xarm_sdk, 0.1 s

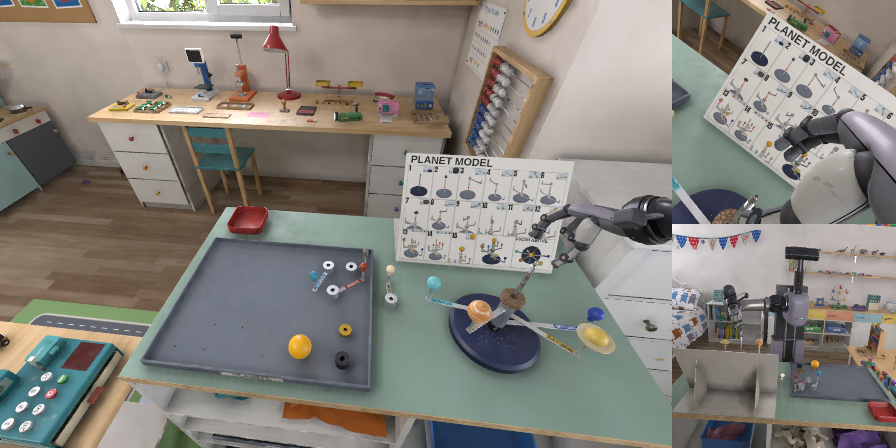R 436 -419 1080, 6 37 -93, 99 -17 0, 55, tips 13 5 105, 19 73 106, 5 73 106, -8 34 55. Base. Head -8 41. Camera 134 -14 1439, 75 -10 -65, -14 -99 0
arm.set_servo_cartesian([435.7, -418.6, 1080.2, -180.0, -22.3, 80.1])
arm.set_gripper_position(580)
arm.move_thumb(12.5, 5.5, 104.7)
arm.move_index(19.4, 72.9, 105.6)
arm.move_middle(5.4, 73.2, 105.7)
arm.move_ring(-8.3, 33.8, 55.1)
base.move(0.0, 0.0, 0.0)
head.move(-8.0, 40.9)

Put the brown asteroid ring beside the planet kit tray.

arm.set_servo_cartesian([435.8, -418.7, 1053.5, -179.9, -22.2, 80.0])
arm.set_gripper_position(581)
arm.move_thumb(12.9, 5.1, 104.5)
arm.move_index(19.4, 73.1, 105.6)
arm.move_middle(5.4, 73.3, 105.8)
arm.move_ring(-8.3, 33.8, 54.9)
